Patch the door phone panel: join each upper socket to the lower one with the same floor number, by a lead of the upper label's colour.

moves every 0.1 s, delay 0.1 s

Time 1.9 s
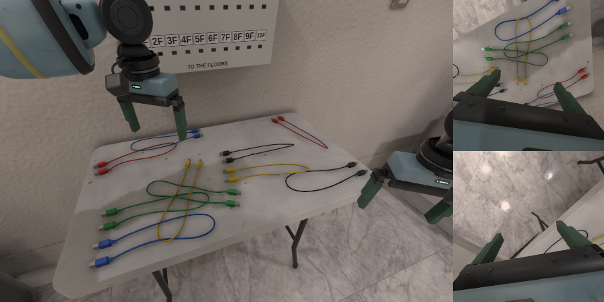C540 R586584305500600501404500528110e627541240 L464561339500600500405500530110e398519301 E517540

hold
E491494
E470482
E448470
E441466
E456474
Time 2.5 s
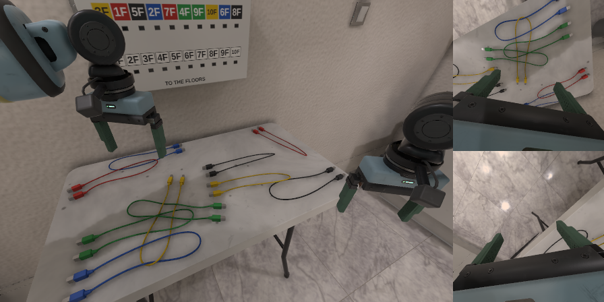C535 R575586315500600501401500515110e625543256 L449563332500600500401500516110e389520285 E509535

hold
hold
hold
hold
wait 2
R499501502499496500460 L500502501499503500460
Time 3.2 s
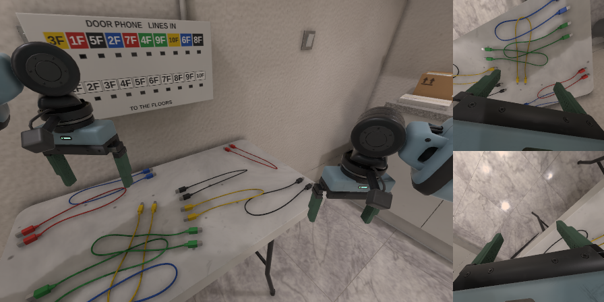C531 R564587322500600501400500503110e620544270 L437565325500600500400500505110e383522271 E502531

R498502504498491499460 L500505501498507501460
R496503506496487499460 L501507502497510501460
R495503507496484499460 L501508503497511501460
R495503507496483498460 L501508503497512501460
R496503507496482498469 L501508502497512502463
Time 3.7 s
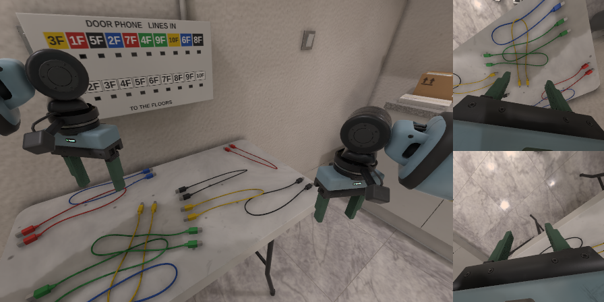C531 R563588324501600497401501488066e617545273 L437567326498600496401499516072e384523273 E502531

R496504508496483498500 L500508503497512502500
R496504508496483497500 L500509503497512502500
R495504507497483497500 L501509503497512502500
R495503507497483497500 L501508502498512502500
R496503507497483496500e485495509 L501508502498512503500
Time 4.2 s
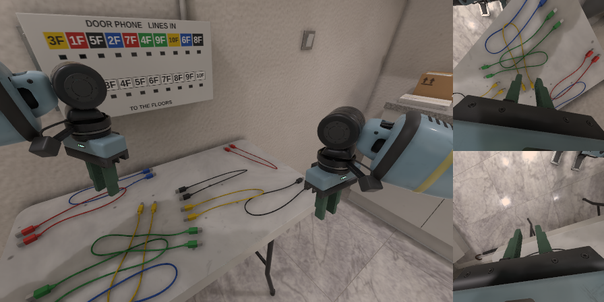C531 R561590329509599490412503453028e609545279 L438572327493599491409497540028e388525277 E502531

R495503508498483496500e486490508 L501508503497512503500
R495503508498483496500e487488507 L501508503497512503500e507498505
R496503507498483496500e487491506 L500509502498512503500
R496503507499483496500 L501508503499512503500
R495504507499483496500 L500509503498512503500
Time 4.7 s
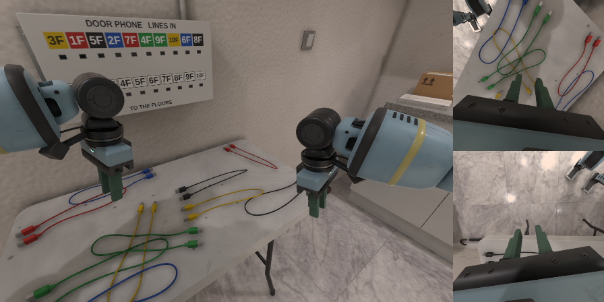C531 R558592333520598490432506427028e601541283 L438577329486598489421495560028e391526280 E502531

R495504507499483496500 L500508503498512503500
R495503508499483496500 L501508502499512503500
R495503507500483495500 L501508502499512503500
R496503507500483495500 L501508503499512503500
R496503507500483496500 L501508503499512504500
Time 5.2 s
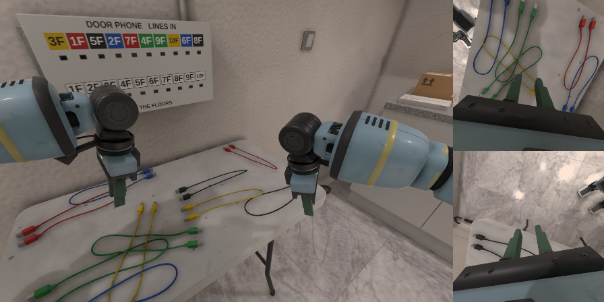C531 R556594337530595497459510409028e595541286 L439582330477597490437493577028e394528282 E502531

R496503507501483496500 L501509502499512504500
R495503507501483496500 L501509502500512504500
R495504508502483496500e495496502 L501508503500512503500
R495504507502483495500 L501508503500512503500
R495503507502483496500 L501508502500512504500
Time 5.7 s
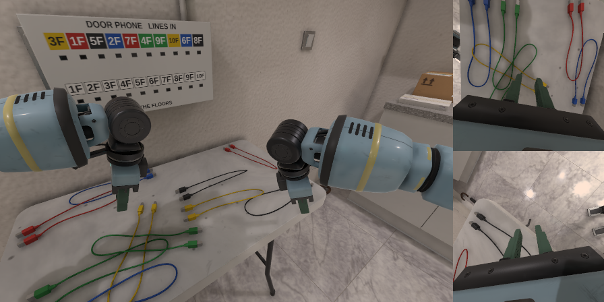C531 R553596341537592509492513401028e592540287 L439586332469595495457490590028e397529284 E502531

R496503507502483496500 L501508502500512504500
R496503507503483496500 L501508502500513504500e502500501
R496503507503483497500 L500508503501513504500e501498500
R496503507503483497500 L501508503501512503500
R496504507503483497500 L501508502501512503500
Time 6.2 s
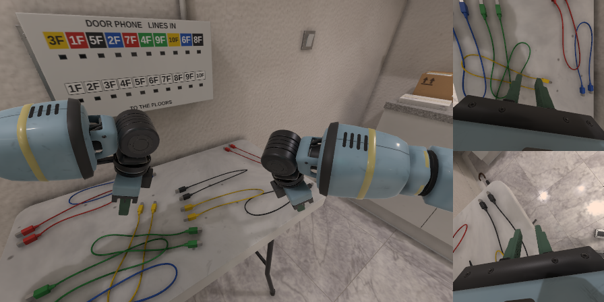C531 R551598345539589526525517405028e592539287 L439590333462592504480488597028e398529285 E502531

R495504507504483497500 L501509502501512504500
R495503507504483497500 L500508503501512504500
R496503507504483498500 L501508503501511503500
R497503506503486499500 L501507502501510502500
R498503504502489499500 L500505501501508502500
